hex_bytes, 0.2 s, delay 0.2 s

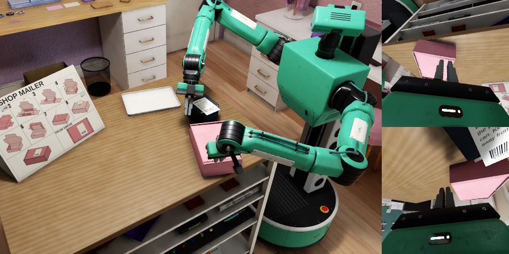R 15 889 1157, -8 79 -61, 99 12 2, 4. L 126 863 860, -8 90 42, -98 1 -21, 10. Base. Camera 1864, 2 64 77, 100 -3 0

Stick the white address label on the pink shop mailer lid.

8008B975494193889FCF1800800800800800800E93800800800
